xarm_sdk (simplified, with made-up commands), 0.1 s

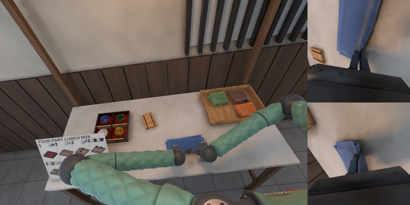R 532 124 828, 52 0 -85, -85 -1 -52, 5. L 532 295 828, 53 1 -85, -85 -1 -53, 6. Base. Camera 46 353 1878, 67 4 -74, -6 -99 -10
right.set_servo_cartesian([532.5, 124.1, 827.5, -148.4, -0.3, -89.8])
right.set_gripper_position(41)
left.set_servo_cartesian([531.8, 294.7, 827.7, -148.1, 0.0, -89.4])
left.set_gripper_position(50)
base.move(0.0, 0.0, 0.0)

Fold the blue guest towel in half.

right.set_servo_cartesian([532.6, 124.4, 827.2, -148.4, -0.3, -89.8])
right.set_gripper_position(187)
left.set_servo_cartesian([532.0, 295.0, 828.2, -148.1, 0.0, -89.4])
left.set_gripper_position(189)
